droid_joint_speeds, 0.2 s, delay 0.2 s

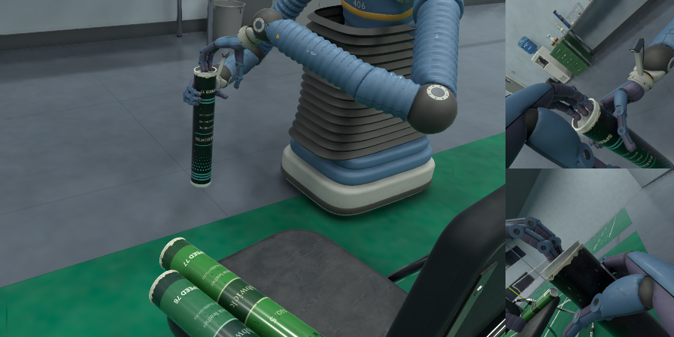R joints 36 35 -38 116 16 -8 107, 691 -10 498, 17 98 2, 98 -17 4, 68, tips 10 0 143, 22 85 142, 6 83 142, -11 88 137. L joints 82 44 -65 124 61 -53 10, 666 7 562, 12 -21 -97, -42 88 -24, 91, tips 15 12 142, 23 -94 142, 6 -95 142, -10 -96 138. Torso joints 52. Camera 1385 1251 1080, -49 -71 -50, -84 53 7

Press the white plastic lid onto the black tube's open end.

[0.00, 0.00, 0.00, 0.00, 0.00, 0.00, 0.00, 0.55, 0.000, 0.000, 0.000, 0.000, 0.000, 0.000, 0.000, 0.000, 0.000, 0.000, 0.000, 0.000, 0.00, 0.00, 0.00, 0.00, 0.00, 0.00, 0.00, 0.22, 0.000, 0.000, 0.000, 0.000, 0.000, 0.000, 0.000, 0.000, 0.000, 0.000, 0.000, 0.000, 0.000]
